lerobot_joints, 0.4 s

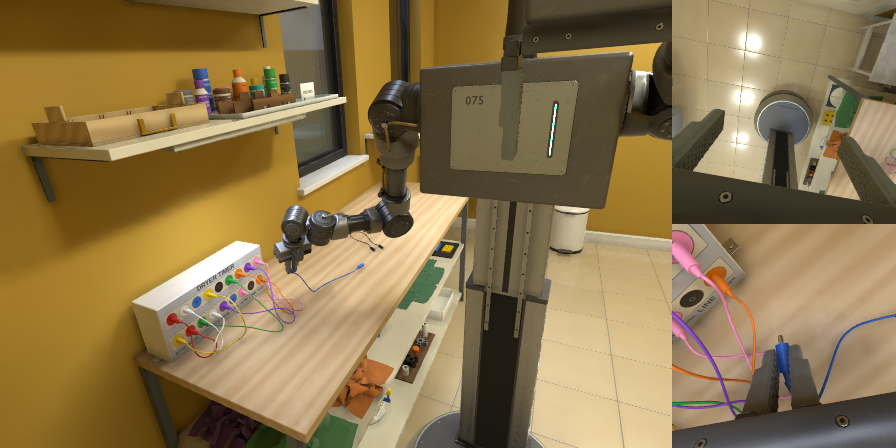R joints -27 8 47 115 26 -95 51, 96 -627 123, -18 -35 -92, -89 45 0, 11. L joints 138 -1 -133 65 -78 61 143, 574 128 642, 0 0 -100, 0 -100 0, 110. Torso joints 931. Base. Camera 942 118 717, -78 -51 -38, -52 85 -8
{"right_j1.pos": -27.0, "right_j2.pos": 8.2, "right_j3.pos": 47.0, "right_j4.pos": 114.5, "right_j5.pos": 25.5, "right_j6.pos": -95.2, "right_j7.pos": 51.0, "right_grip.pos": 10, "left_j1.pos": 138.4, "left_j2.pos": -0.6, "left_j3.pos": -133.0, "left_j4.pos": 65.3, "left_j5.pos": -77.7, "left_j6.pos": 60.6, "left_j7.pos": 143.0, "left_grip.pos": 100, "t1.pos": 931.5, "forward.pos": 0.0, "left.pos": 0.0, "turn_left.pos": 0.0}

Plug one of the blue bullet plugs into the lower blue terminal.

{"right_j1.pos": -21.8, "right_j2.pos": 14.2, "right_j3.pos": 40.5, "right_j4.pos": 109.3, "right_j5.pos": 16.9, "right_j6.pos": -82.9, "right_j7.pos": 42.2, "right_grip.pos": 0, "left_j1.pos": 138.4, "left_j2.pos": -0.7, "left_j3.pos": -133.2, "left_j4.pos": 65.2, "left_j5.pos": -77.7, "left_j6.pos": 60.7, "left_j7.pos": 142.9, "left_grip.pos": 100, "t1.pos": 931.3, "forward.pos": 0.0, "left.pos": 0.0, "turn_left.pos": 0.0}
